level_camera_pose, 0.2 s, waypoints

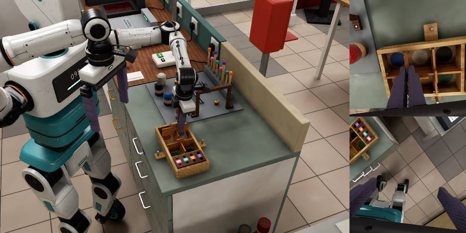R -183 602 736, 0 100 0, -45 0 -89, 128. L 18 936 1053, -7 99 9, 34 11 -93, 4. Base. Camera 1024, 0 64 76, 100 1 0
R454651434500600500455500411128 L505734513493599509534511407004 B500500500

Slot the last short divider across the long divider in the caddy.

L505735513496599510534511407000
